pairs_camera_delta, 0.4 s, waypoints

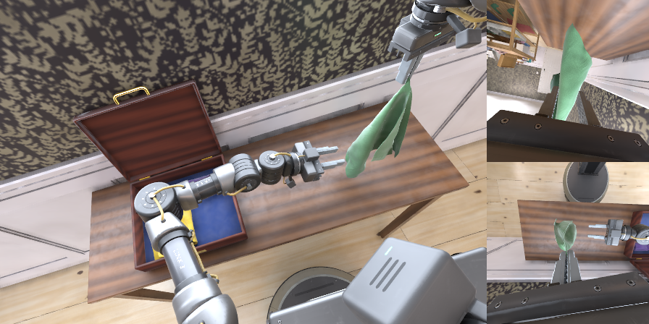R 348 -186 571, 13 55 82, -87 47 -18, 2. L 275 -17 782, 96 -16 22, -25 -83 50, 35. Base. Camera 883, -15 -49 -86

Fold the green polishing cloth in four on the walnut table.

R: position x=+0 y=+0 z=+0 grip=+1
